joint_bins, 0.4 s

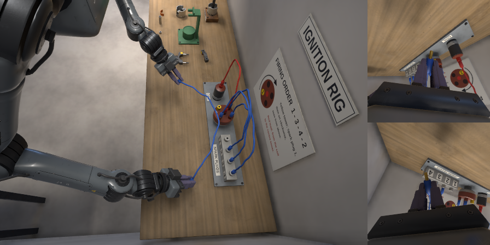R joints -37 17 7 96 -17 -6 -22, 327 -333 149, 76 16 -62, -51 75 -42, 14. L joints -23 38 -52 110 24 -30 -12, 261 122 168, 60 -28 -75, 70 63 32, 14. Torso joints 739. Base. Camera 263 -459 925, 4 43 -90, 100 4 6

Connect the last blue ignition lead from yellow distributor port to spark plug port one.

163 113 131 75 105 205 170 0 140 120 142 95 111 207 184 0 128 128 128 128
